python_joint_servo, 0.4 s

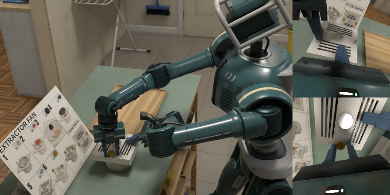R joints 72 0 -71 59 -116 97 136, 535 21 106, 0 -1 -100, -99 -14 0, 33. L joints 85 11 -117 112 -165 78 112, 468 -45 106, 81 -22 -54, -25 -97 2, 0. Torso joints 463. Base. Camera 388 1225 1091, 0 -85 -53, -100 3 -5
right.servo_j([1.259, -0.002, -1.235, 1.025, -2.018, 1.688, 2.378])
right.gripper.move(0.033)
left.servo_j([1.485, 0.187, -2.040, 1.956, -2.885, 1.362, 1.954])
left.gripper.move(0.000)
torso.move(0.463)
base.move(0.000, 0.000, 0.000)

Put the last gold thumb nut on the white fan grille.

right.servo_j([1.273, 0.000, -1.229, 1.027, -2.009, 1.704, 2.378])
right.gripper.move(0.037)
left.servo_j([1.475, 0.186, -2.047, 1.941, -2.862, 1.340, 1.947])
